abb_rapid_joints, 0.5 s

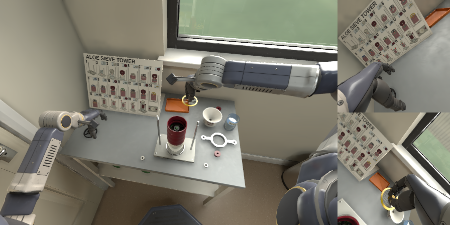R joints 40 99 -98 103 60 -66 74, 531 -133 236, 0 0 -100, 100 -3 0, 2, tips 15 38 124, 24 53 125, 6 58 125, -10 42 57, -22 41 51. L joints 68 39 -73 92 41 -65 -4, 525 288 80, 0 0 -100, -97 23 0, 88, tips 15 5 124, 24 -98 125, 6 -98 125, -10 -40 66, -21 -39 60. Torso joints 608. Base. Head -5 52. Camera 109 -7 683, 62 -6 -79, -9 -100 0
T_ROB_R: MoveAbsJ [40.2,98.6,-97.8,103.5,60.5,-66.5,74.5], vmax, fine, tool0;
T_ROB_R: g_MoveTo 2.3;
T_ROB_R: Set_thumb [15.2,38.1,124.1];
T_ROB_R: Set_index [24.1,53.1,124.7];
T_ROB_R: Set_middle [6.2,57.6,125.0];
T_ROB_R: Set_ring [-10.3,41.7,56.6];
T_ROB_R: Set_little [-21.5,40.8,51.1];
T_ROB_L: MoveAbsJ [68.4,38.9,-73.0,91.5,40.6,-64.6,-4.2], vmax, fine, tool0;
T_ROB_L: g_MoveTo 88.4;
T_ROB_L: Set_thumb [15.0,5.1,124.1];
T_ROB_L: Set_index [23.9,-98.1,125.2];
T_ROB_L: Set_middle [6.4,-98.4,125.1];
T_ROB_L: Set_ring [-9.8,-40.3,65.8];
T_ROB_L: Set_little [-21.0,-39.0,59.7];
Set_torso [608.2];
Set_base [0.0,0.0,0.0];
Set_head [-5.1,51.6];

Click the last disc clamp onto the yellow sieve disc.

T_ROB_R: MoveAbsJ [33.1,102.8,-94.2,119.3,61.7,-79.1,92.2], vmax, fine, tool0;
T_ROB_R: g_MoveTo 0.0;
T_ROB_R: Set_thumb [16.0,47.9,120.8];
T_ROB_R: Set_index [23.0,49.2,123.1];
T_ROB_R: Set_middle [6.0,51.7,122.3];
T_ROB_R: Set_ring [-10.6,41.9,56.4];
T_ROB_R: Set_little [-21.1,40.8,51.0];
T_ROB_L: MoveAbsJ [67.9,42.9,-69.7,74.9,51.1,-56.4,-18.7], vmax, fine, tool0;
T_ROB_L: g_MoveTo 88.6;
T_ROB_L: Set_thumb [15.1,5.7,124.2];
T_ROB_L: Set_index [23.9,-98.3,125.2];
T_ROB_L: Set_middle [6.3,-98.6,125.0];
T_ROB_L: Set_ring [-9.9,-41.1,66.0];
T_ROB_L: Set_little [-21.4,-39.6,59.2];
Set_base [-0.1,0.0,0.0];
